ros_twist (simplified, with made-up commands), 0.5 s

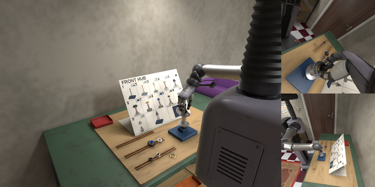R 393 -359 155, 0 -1 -100, 14 99 -1, 26, tips 13 20 105, 20 59 106, 5 58 105, -8 34 55. Base. Camera -15 343 549, 67 -65 -37, -70 -72 -1

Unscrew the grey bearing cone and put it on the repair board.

twist: {linear: {x: 0.000, y: 0.000, z: 0.001}, angular: {x: -0.01, y: 0.01, z: -2.00}}
gripper: {position: 0.026}
thumb: {thumb_x: 0.000, thumb_y: 0.000, thumb_z: 0.000}
index: {index_x: 0.000, index_y: 0.000, index_z: 0.000}
middle: {middle_x: 0.000, middle_y: 0.000, middle_z: 0.000}
ring: {ring_x: 0.000, ring_y: 0.000, ring_z: 0.002}
cmd_vel: {linear: {x: 0.000, y: 0.000}, angular: {z: 0.000}}
